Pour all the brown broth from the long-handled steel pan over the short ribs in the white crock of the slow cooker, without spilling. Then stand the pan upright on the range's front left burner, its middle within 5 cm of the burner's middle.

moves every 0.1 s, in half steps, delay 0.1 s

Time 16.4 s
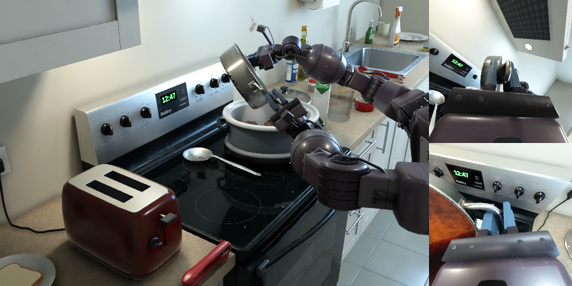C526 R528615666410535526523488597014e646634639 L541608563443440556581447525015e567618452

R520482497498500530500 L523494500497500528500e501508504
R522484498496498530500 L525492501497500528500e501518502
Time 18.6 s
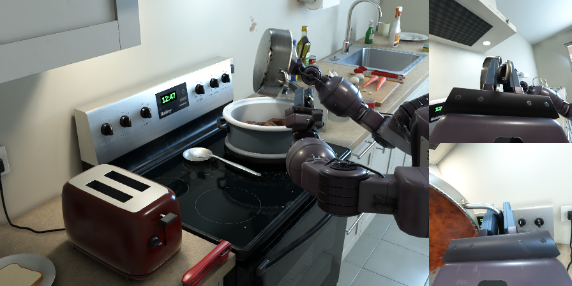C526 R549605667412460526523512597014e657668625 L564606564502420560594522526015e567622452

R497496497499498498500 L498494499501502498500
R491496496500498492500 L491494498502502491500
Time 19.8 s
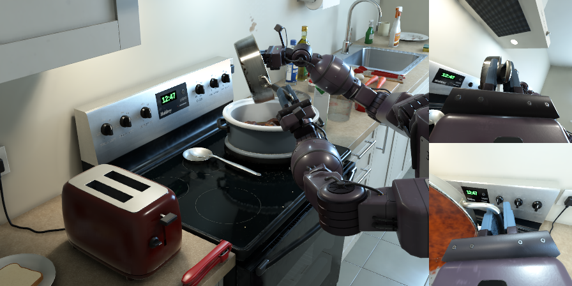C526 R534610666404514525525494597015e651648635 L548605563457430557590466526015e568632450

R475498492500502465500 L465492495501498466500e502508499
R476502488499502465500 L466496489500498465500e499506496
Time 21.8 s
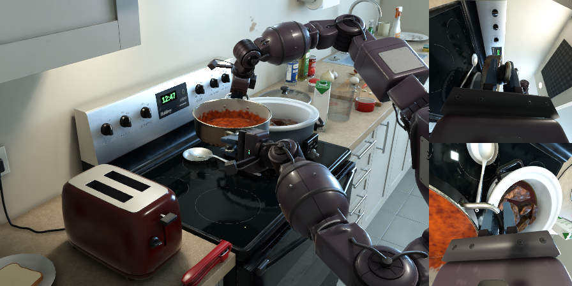C526 R518631605484594532516471594014e607578620 L506621502428512568503402520015e570631394

R502550410501510502500 L466556416494506500500e529498440
R501566423499508502500 L472572429494504500500e526512453
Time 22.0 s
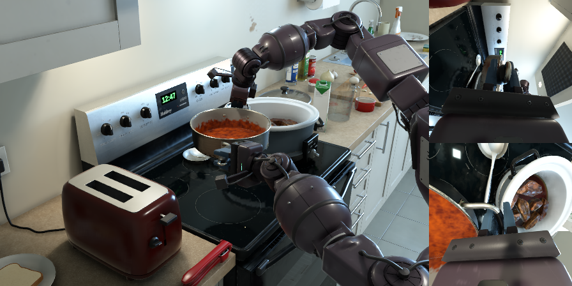C526 R518635595486594533519470594014e603575616 L502626493430513570503402520015e573630385

R505582443499508502500 L479586448494504500500e521530471
R506590461 L484594465e517544487
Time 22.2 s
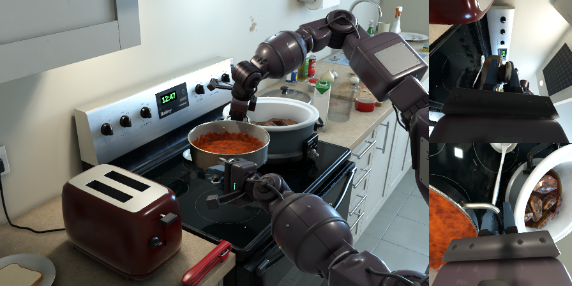C526 R518644588487594533522470593014e598573612 L499634486432513572503402520015e576632380

R504590478501504502500 L488596480496500499500e515554500
R504584491 L495590491e513556509
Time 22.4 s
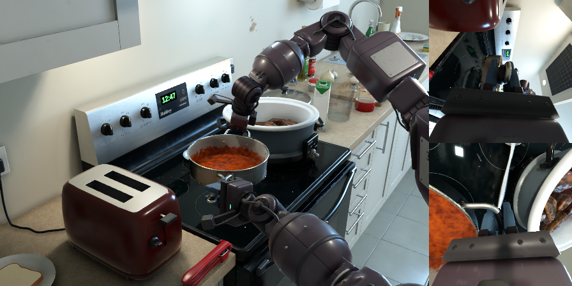C526 R519654584487594533524471593014e593574608 L497644482433513573504402521015e578637378

R503574497 L499580498e513554511
R504566501 L502570499e512550513
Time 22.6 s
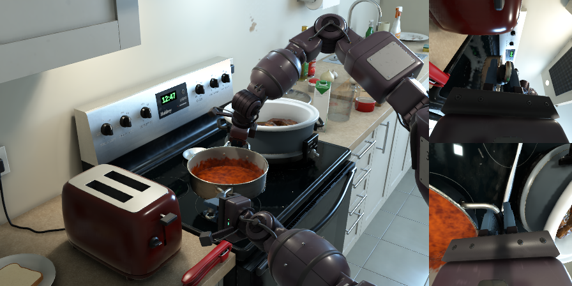C526 R519663583488594533524470592014e589575605 L497654482434513574504402521015e580644378

R502554501 L500560500e511542511
R501544502 L500550500e510534512
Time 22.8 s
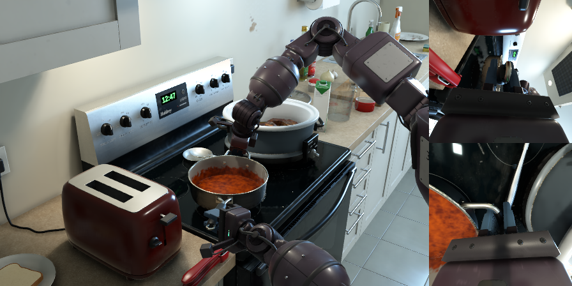C526 R519671583488594533524471592014e586577603 L497661482434513574504402521015e581649380

R502534501 L500540500e507526509
R502526499 L501530498e506518507
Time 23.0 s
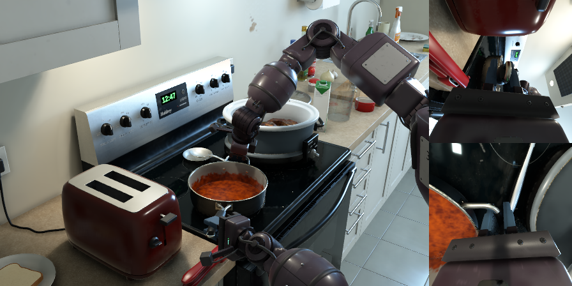C526 R519676583488594533524471592014e584579602 L497666482434513574504402521015e583654381

R502516499 L501520498e503512503
R500508500 L499512498e501506502
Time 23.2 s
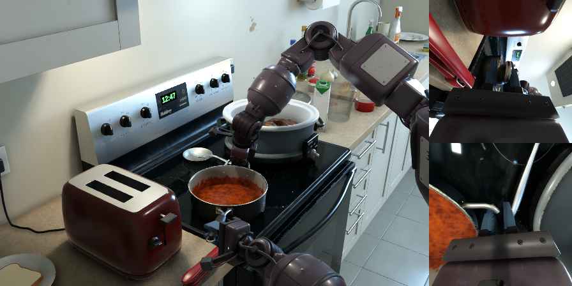C526 R519679583488594533524471592014e582580601 L497669482434513574504402521015e584656382

Le499502502
Le498496501
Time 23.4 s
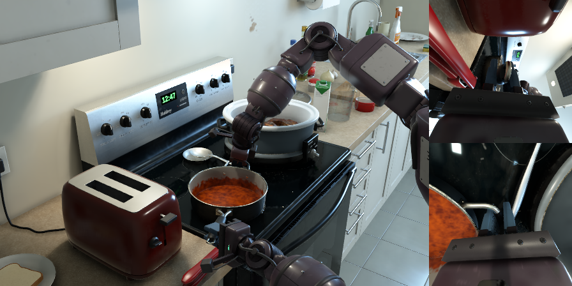C526 R519679583488594533524470592014e582580601 L497670482433513573504402520015e584657382

hold
hold
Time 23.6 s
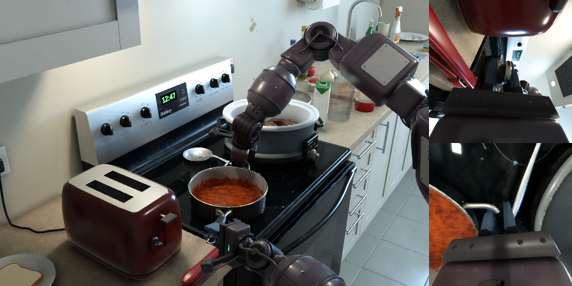C526 R519679583487594533524470592014e582580600 L497670482433513573504402520015e584657382

R500494500 L500498500498502501500
hold
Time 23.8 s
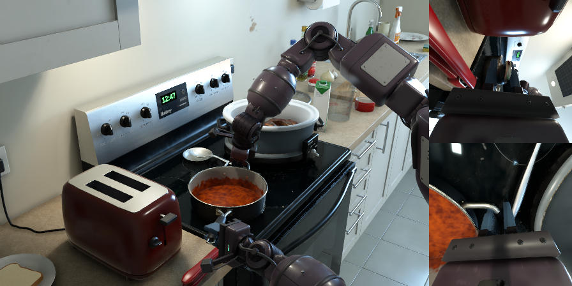C526 R519679583487593533524470592014e582580600 L497670482433513573504402520015e584657382

hold
hold
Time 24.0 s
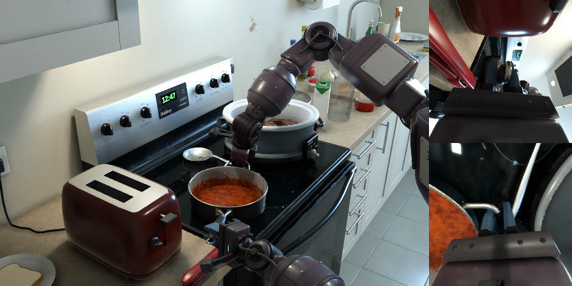C526 R519679583488593533525470592014e582580601 L497670482434513574504402520015e584657382

R502492499
hold
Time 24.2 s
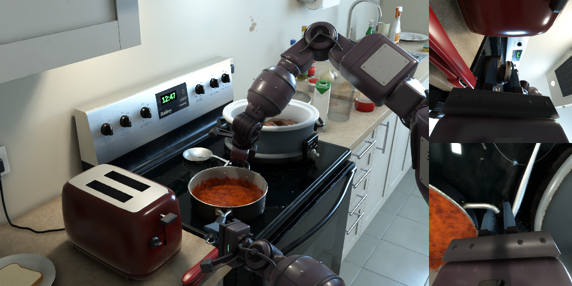C526 R519679583488593533524470592014e582580601 L497670482434513574504402520015e584657382

hold
hold
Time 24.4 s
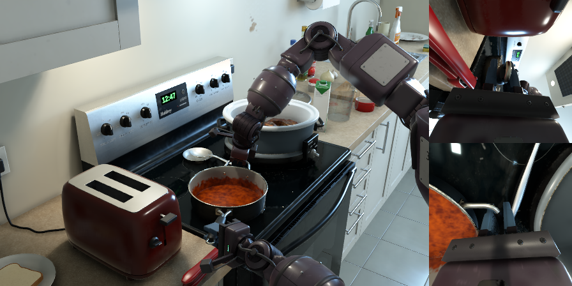C526 R519679583488593534525470592014e582580601 L497670482434513574504402520015e584658382

R501492498 L502498499498502501500
L502498499
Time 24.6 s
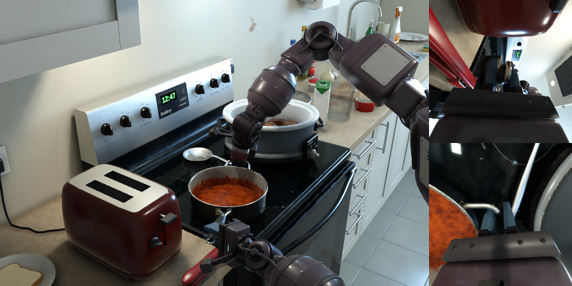C526 R519679583488593534525470592014e582580601 L497670482434512574504402520015e584657382

hold
hold
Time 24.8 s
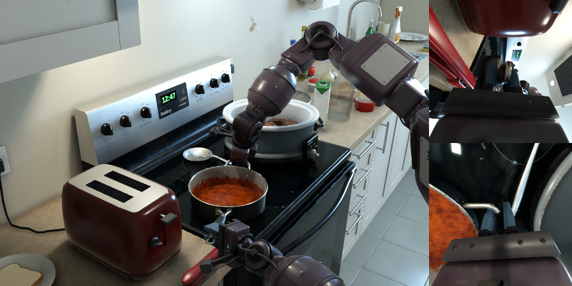C526 R519678583488593534525470592014e582580601 L497670482434512574504402520015e584657382

hold
R500502500500500500517 L502500499500500500527
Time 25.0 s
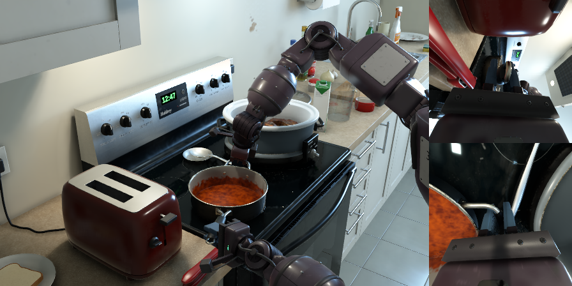C526 R519678583487593534525470592014e582580601 L497670482434512574504402520015e584657382

hold
hold
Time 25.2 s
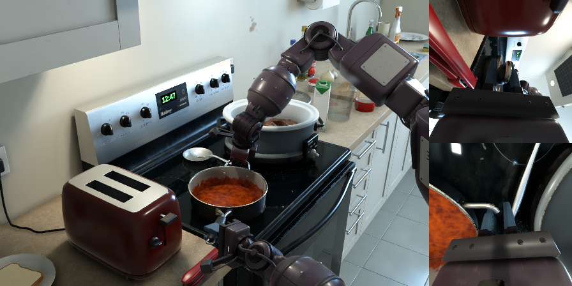C526 R519679583488593534524470592014e582580601 L497670482434512574504402520015e584658382

hold
hold
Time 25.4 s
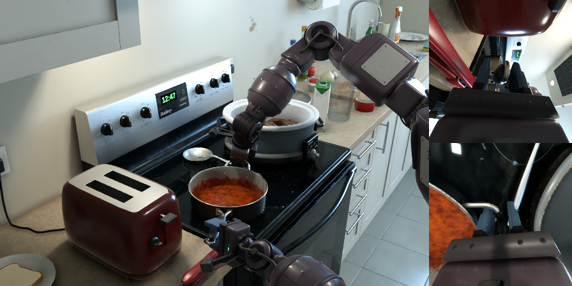C526 R519678583487593534525470592031e582580600 L497669482434512574504402520042e584657382

hold
L502502499498498501500
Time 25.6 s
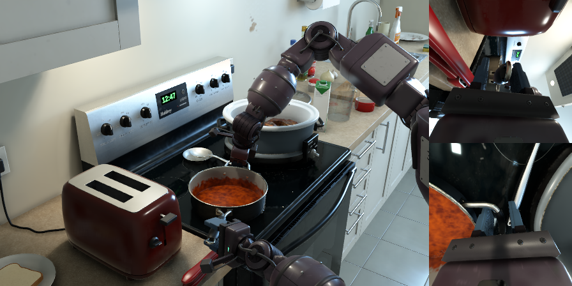C526 R519679583488593534525470592031e582580600 L497670482434512574504402520042e584657382

L505502496496496499500
R501492498498498501500 L511502489
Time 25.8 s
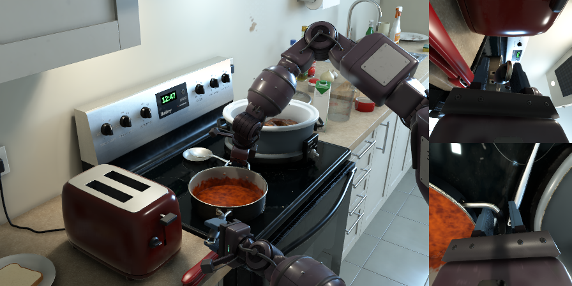C526 R519679583488593534525470592031e582580601 L497670481433513573504402521042e584658382

R504478491 L517496479
R506458486 L527492472
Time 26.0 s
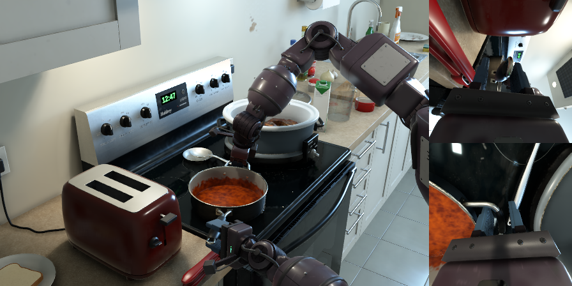C526 R519678583487594533524471593031e582580601 L498670480433514572503402522042e585658381

R507442479 L535486463
R509430479500500500528 L543482455500500500524
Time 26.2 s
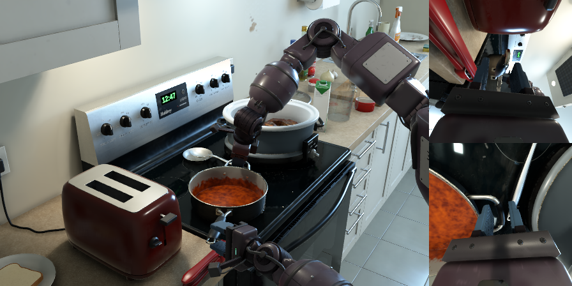C526 R520672581487594533524471593031e584578602 L502669477432514572503402522042e587658377

R508422477 L548476449
R508414477500502500540e529480515 L552470448500500500540
